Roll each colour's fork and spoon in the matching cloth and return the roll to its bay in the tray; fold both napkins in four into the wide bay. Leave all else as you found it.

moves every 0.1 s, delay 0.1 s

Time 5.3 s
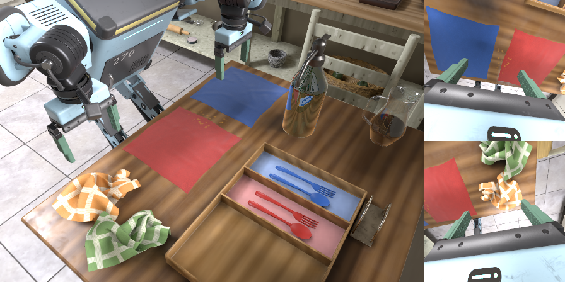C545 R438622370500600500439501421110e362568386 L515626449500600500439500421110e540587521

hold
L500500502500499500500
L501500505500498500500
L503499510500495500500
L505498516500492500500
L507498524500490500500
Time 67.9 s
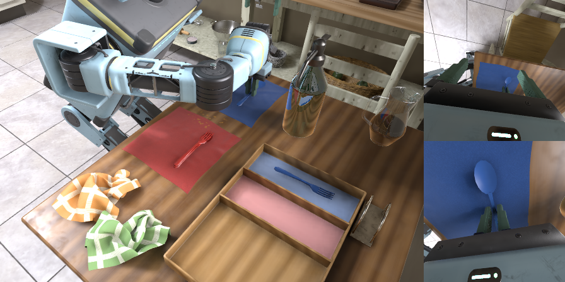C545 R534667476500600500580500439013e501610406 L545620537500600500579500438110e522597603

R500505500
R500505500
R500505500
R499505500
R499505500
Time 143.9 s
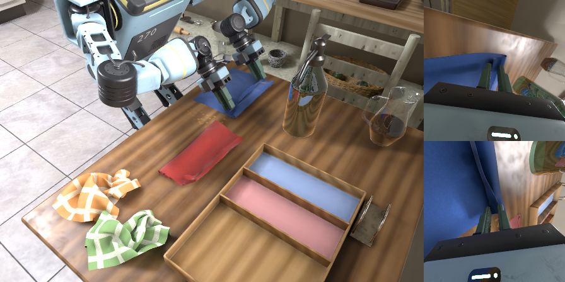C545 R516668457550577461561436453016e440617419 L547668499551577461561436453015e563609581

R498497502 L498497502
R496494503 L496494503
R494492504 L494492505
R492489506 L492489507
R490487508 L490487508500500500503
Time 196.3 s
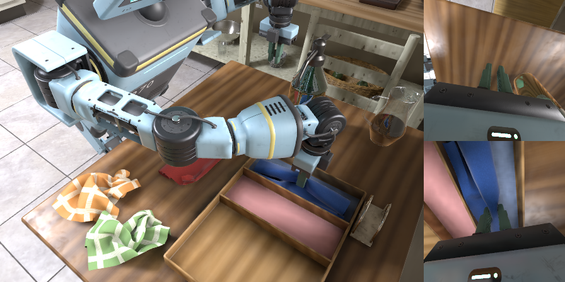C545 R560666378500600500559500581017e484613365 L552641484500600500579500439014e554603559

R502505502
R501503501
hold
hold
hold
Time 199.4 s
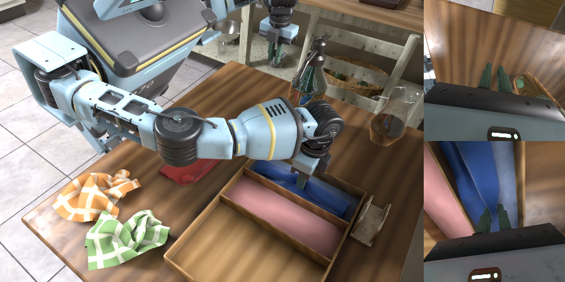C545 R560668378500600500559500581017e484613365 L552641484500600500579500439014e554603559

R495500495
R496501495
R496501494
R496501495
R496501495
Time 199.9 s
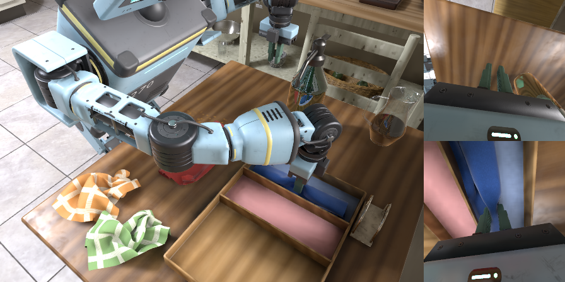C545 R558668375500600500559500581017e482614361 L552641484500600500579500439014e554603559

R497500496
R497500497
R498500498
hold
R500500499
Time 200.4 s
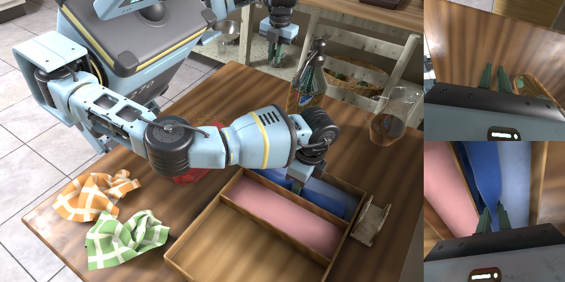C545 R556668373500600500559500581017e480614359 L552641484500600500579500439014e554603559

hold
hold
hold
hold
hold
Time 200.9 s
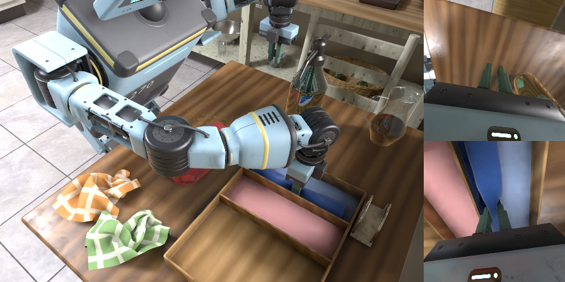C545 R556668373500600500559500581017e480614359 L552641484500600500579500439014e554603559

hold
hold
hold
hold
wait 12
R501500501500500500510
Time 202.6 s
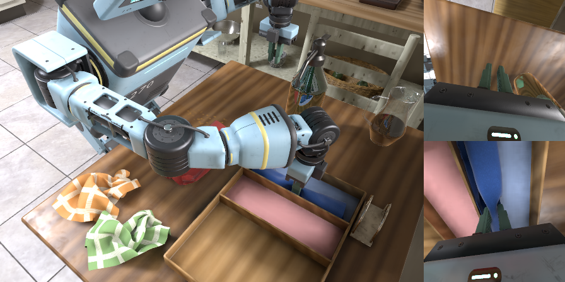C545 R556668373500600500559500581017e480614359 L552641484500600500579500439014e554603559

R502500502500500500519
R502499503
R502499503
R501498501
R500498501
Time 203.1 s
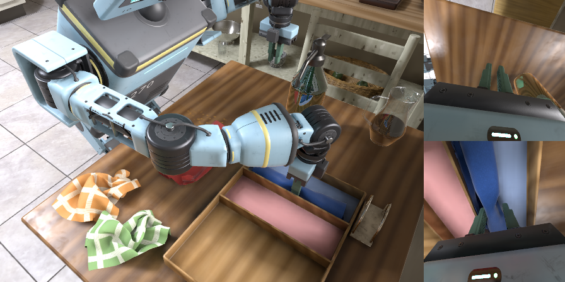C545 R557668374500600500559500581036e481614360 L552641484500600500579500439014e554603559

hold
hold
hold
R500497500
R500493500
R500487500
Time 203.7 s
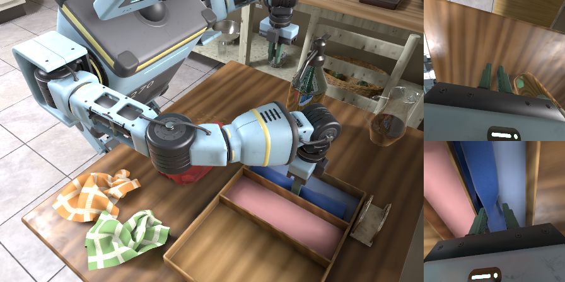C545 R557667374500600500559500581036e481613360 L552641484500600500579500439014e554603559

R500482500
R500476500
R498473501500501500503
R492479504500505500500
R485488507500510500505e489492486
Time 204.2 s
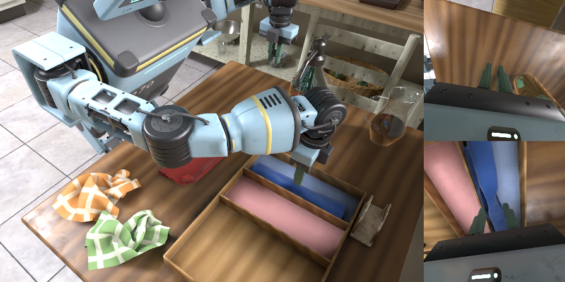C545 R556655374500600500560500580039e481608360 L552641484500600500579500439014e554603559

R480494509500513500500
R477498511500514500504
R475500512501515500500
R475500511501516500504
R476500511500515501500
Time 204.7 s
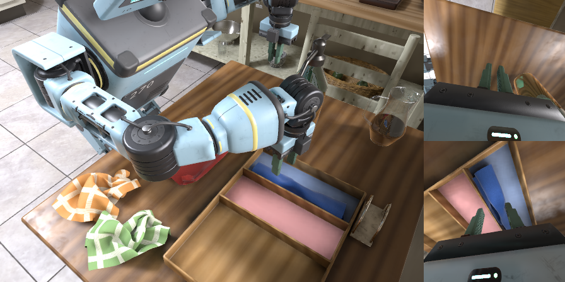C545 R544653380501600500579499561051e474607351 L552641484500600500579500439014e554603559

R476500512500515501505
R476500512500516500500
R476500511500515500504e488499489
R476500511500515500500
R476499511501515500504
